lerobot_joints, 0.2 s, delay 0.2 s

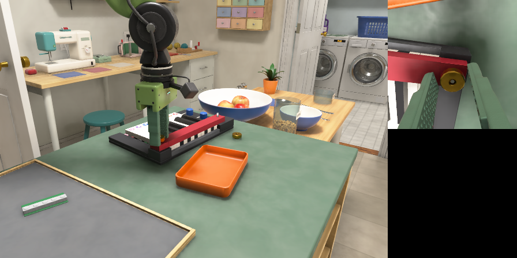R joints -2 33 109 0 38 16, 795 31 889, 0 0 -100, -23 -97 0, 36. Torso joints 531. Camera 910 -559 1158, -6 93 -37, 100 7 1
{"j1.pos": -2.5, "j2.pos": 33.1, "j3.pos": 108.9, "j4.pos": -0.4, "j5.pos": 37.9, "j6.pos": 16.0, "grip.pos": 34, "t1.pos": 530.7}

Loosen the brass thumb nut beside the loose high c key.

{"j1.pos": -2.3, "j2.pos": 33.1, "j3.pos": 109.0, "j4.pos": 0.4, "j5.pos": 37.9, "j6.pos": 15.2, "grip.pos": 14, "t1.pos": 530.7}
